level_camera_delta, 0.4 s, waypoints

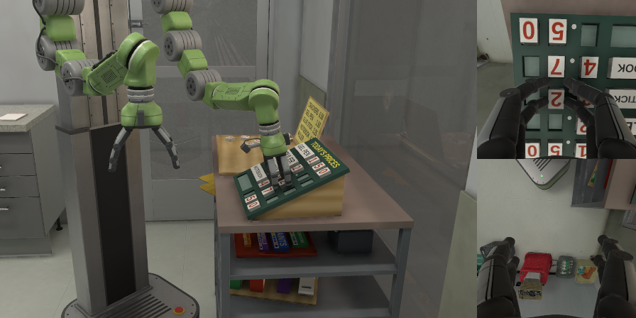R -220 355 1020, 0 100 0, 99 0 16, 126, tips 18 -74 147, 18 74 147, -18 74 147, -18 -74 147. L 122 478 1222, 20 98 3, -13 -1 99, 22, tips 18 19 147, 18 -19 147, -18 -20 146, -18 19 146. Base. Camera 565, 0 32 95, 100 -1 0

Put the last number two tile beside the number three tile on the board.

R501500501500499500500r500500500 L500501500499499501510t500505500i500495500m500501499r500499498 B500499500
